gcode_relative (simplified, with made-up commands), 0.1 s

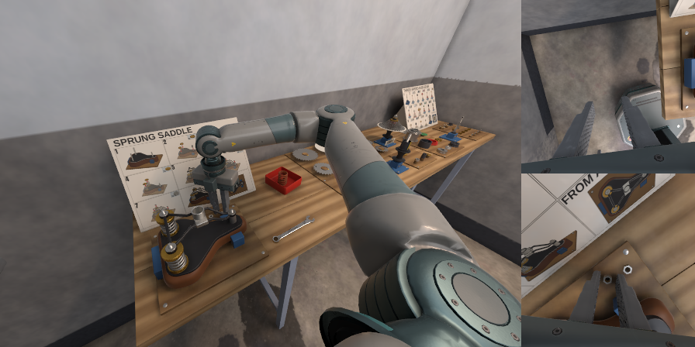R 563 -230 19, 0 0 -100, -81 -58 0, 26. L 534 217 184, 0 0 -100, -14 -99 0, 44. Base. Head -38 35. Camera 125 -55 488, 64 -51 -57, -62 -79 0

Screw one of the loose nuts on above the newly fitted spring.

T1 G91 G1 X0.2 Y0.2 Z-0.4
